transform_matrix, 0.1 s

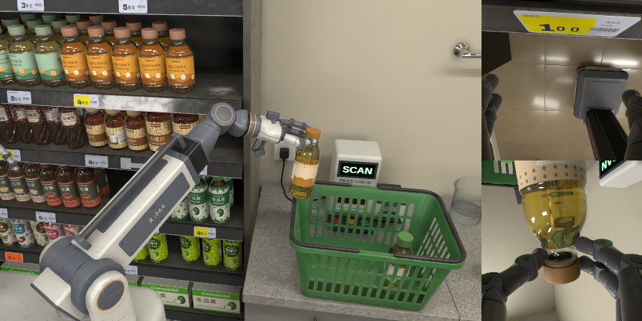R 494 -593 436, 31 -90 -30, 95 32 0, 29, tips 0 -23 145, 12 22 146, -12 24 146. L 532 414 239, 0 0 -100, 0 -100 0, 126, tips 0 75 145, 12 -74 147, -12 -74 147. Camera -427 -553 915, 85 13 -52, 15 -99 -1
right matrix: -0.093 0.947 0.308 0.494 0.288 0.321 -0.902 -0.593 -0.953 0.005 -0.303 0.436; gripper: 0.029; thumb: 0.000 -0.023 0.145; index: 0.012 0.022 0.146; middle: -0.012 0.024 0.146
left matrix: 1.000 0.000 -0.002 0.532 0.000 -1.000 0.000 0.414 -0.002 0.000 -1.000 0.239; gripper: 0.126; thumb: 0.000 0.075 0.145; index: 0.012 -0.074 0.147; middle: -0.012 -0.074 0.147

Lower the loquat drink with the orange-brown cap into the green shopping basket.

right matrix: -0.094 0.947 0.308 0.494 0.288 0.322 -0.902 -0.593 -0.953 0.004 -0.303 0.437; gripper: 0.014; thumb: 0.000 -0.010 0.140; index: 0.012 0.013 0.143; middle: -0.012 0.012 0.143
left matrix: 1.000 0.000 -0.001 0.532 0.000 -1.000 0.000 0.414 -0.001 0.000 -1.000 0.239
